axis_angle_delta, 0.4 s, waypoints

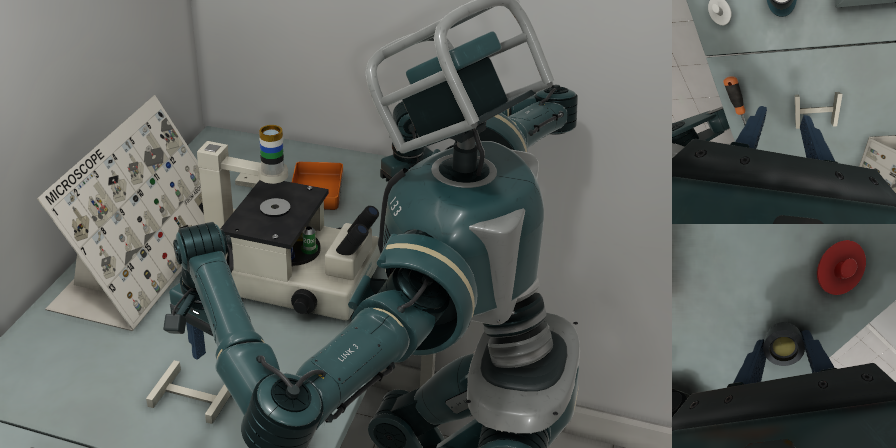R 230 -415 25, 0 -1 -100, -64 -77 1, 49. L 333 318 176, 1 0 -100, 95 -30 1, 48. Base. Camera -217 1270 1161, 28 -78 -56, -94 -33 -1

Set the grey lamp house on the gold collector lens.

right position: 0.9 1.4 5.0; rotation: -0.11 0.14 0.98 0.8; gripper: 3.9
left rotation: 0.19 0.25 0.95 0.6
base: 0.0 0.0 0.0
